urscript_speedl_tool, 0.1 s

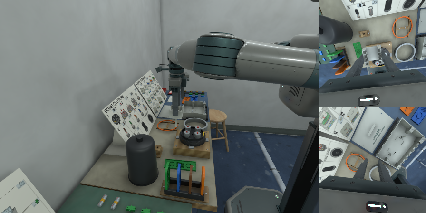R 113 433 1088, 0 100 0, 98 0 19, 39. L 67 361 749, -1 100 0, 23 0 97, 65. Base. Camera 601, -2 41 91, 100 4 0

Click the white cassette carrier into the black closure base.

speedl(in_tool([0.000, 0.000, 0.000, 0.00, 0.00, 0.00]), a=5) # right
rq_move(176) # right
speedl(in_tool([-0.176, 0.098, 0.043, 0.00, 0.00, 0.00]), a=5) # left
rq_move(149) # left
set_base([0.000, 0.000, 0.00])
